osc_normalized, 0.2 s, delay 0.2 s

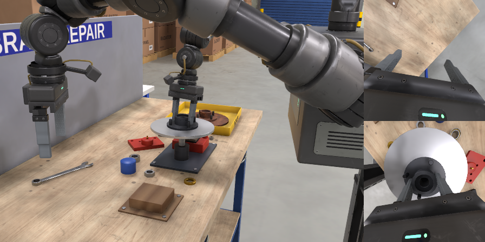R 473 -250 153, 6 17 -98, 93 -38 -1, 54. L 623 311 269, -1 0 -100, -27 96 0, 110. Base. Camera 234 946 544, 19 -93 -31, -98 -21 3

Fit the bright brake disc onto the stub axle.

[0.000, 0.000, 0.000, 0.000, 0.000, 0.000, 0.20, 0.000, 0.000, 0.000, 0.000, 0.000, 0.000, -1.00, 0.000, 0.000, 0.000]
